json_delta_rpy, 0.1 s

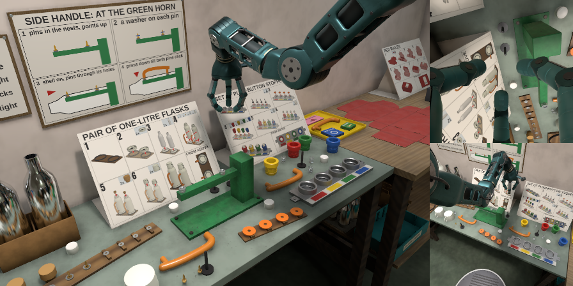R 610 -113 1034, 1 0 -100, -61 79 0, 41, tips 0 -29 152, 25 14 152, -25 14 152. Base. Camera -46 627 1391, 63 -64 -44, -73 -68 -5

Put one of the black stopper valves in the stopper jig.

{"arm": {"position": {"x": 0.1, "y": 0.0, "z": -8.4}, "grip": 0.28}}
